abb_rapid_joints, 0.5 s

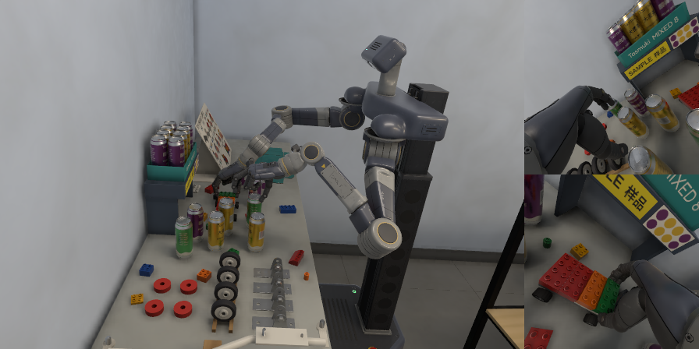R joints 12 80 -96 78 46 -71 77, 579 4 881, -1 1 -100, 100 -2 -1, 57, tips 14 12 124, 24 84 125, 6 85 125, -10 43 56, -22 42 51. L joints 75 60 -69 125 39 -74 35, 493 271 1031, 37 -1 -93, -93 0 -37, 73, tips 15 -3 124, 24 -91 125, 6 -91 125, -10 -40 66, -21 -39 59. Torso joints 552. Base. Camera 485 1296 1568, -3 -91 -42, -100 0 6
T_ROB_R: MoveAbsJ [12.4,80.5,-95.6,78.4,45.8,-70.9,76.9], vmax, fine, tool0;
T_ROB_R: g_MoveTo 57.2;
T_ROB_R: Set_thumb [14.4,12.3,124.3];
T_ROB_R: Set_index [23.9,84.3,125.4];
T_ROB_R: Set_middle [6.4,84.6,125.1];
T_ROB_R: Set_ring [-10.0,43.0,55.7];
T_ROB_R: Set_little [-21.7,41.6,51.1];
T_ROB_L: MoveAbsJ [74.5,59.7,-69.2,125.3,38.8,-74.4,34.5], vmax, fine, tool0;
T_ROB_L: g_MoveTo 73.1;
T_ROB_L: Set_thumb [14.9,-2.8,124.0];
T_ROB_L: Set_index [23.9,-91.1,125.2];
T_ROB_L: Set_middle [6.5,-90.7,125.1];
T_ROB_L: Set_ring [-10.0,-39.9,65.9];
T_ROB_L: Set_little [-21.0,-39.2,59.2];
Set_torso [552.1];
Set_base [0.0,0.0,0.0];

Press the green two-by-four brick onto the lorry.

T_ROB_R: MoveAbsJ [12.1,79.6,-96.2,77.8,44.8,-70.6,77.2], vmax, fine, tool0;
T_ROB_R: g_MoveTo 42.4;
T_ROB_R: Set_thumb [18.1,51.3,113.3];
T_ROB_R: Set_index [21.8,63.2,122.5];
T_ROB_R: Set_middle [5.4,64.8,121.0];
T_ROB_R: Set_ring [-10.1,43.3,55.5];
T_ROB_R: Set_little [-21.3,41.5,51.1];
T_ROB_L: MoveAbsJ [74.4,59.7,-69.2,125.1,38.8,-74.3,34.5], vmax, fine, tool0;
T_ROB_L: g_MoveTo 72.6;
T_ROB_L: Set_thumb [14.9,-2.2,124.0];
T_ROB_L: Set_index [23.9,-90.9,125.2];
T_ROB_L: Set_middle [6.5,-90.5,125.1];
T_ROB_L: Set_little [-20.9,-38.7,59.2];
Set_base [-0.1,0.1,0.0];
